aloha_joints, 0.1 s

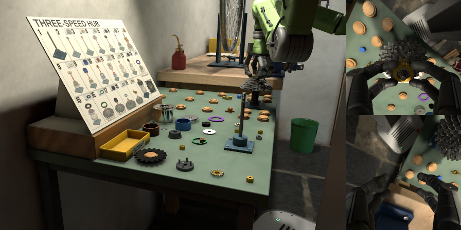R joints -9 -57 46 120 125 141 84, 241 -174 936, 0 0 -100, 65 76 0, 56, tips 19 -36 147, 18 36 147, -18 36 146, -18 -36 146. L joints -48 -23 24 115 110 159 128, 256 0 916, 0 0 -100, -87 50 0, 23, tips 19 20 131, 18 -19 131, -18 -18 131, -18 19 131. Torso joints 798. Base. Camera -244 1046 1111, 64 -71 -30, -74 -67 1
[-0.844, -0.397, 0.425, 2.010, 1.917, 2.781, 2.238, 0.18, 0.019, 0.020, 0.131, 0.018, -0.019, 0.131, -0.018, -0.018, 0.131, -0.018, 0.019, 0.131, -0.149, -0.989, 0.797, 2.103, 2.182, 2.467, 1.472, 0.44, 0.019, -0.036, 0.147, 0.018, 0.036, 0.147, -0.018, 0.036, 0.146, -0.018, -0.036, 0.146, 0.798, 0.000, 0.000, 0.000]

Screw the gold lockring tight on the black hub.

[-0.847, -0.455, 0.519, 1.955, 1.977, 2.715, 1.803, 0.06, 0.019, 0.012, 0.127, 0.018, -0.006, 0.124, -0.018, -0.006, 0.124, -0.018, 0.006, 0.124, -0.150, -0.989, 0.797, 2.104, 2.182, 2.467, 1.473, 0.44, 0.019, -0.036, 0.147, 0.018, 0.036, 0.147, -0.018, 0.036, 0.147, -0.018, -0.037, 0.146, 0.798, 0.000, 0.000, 0.000]
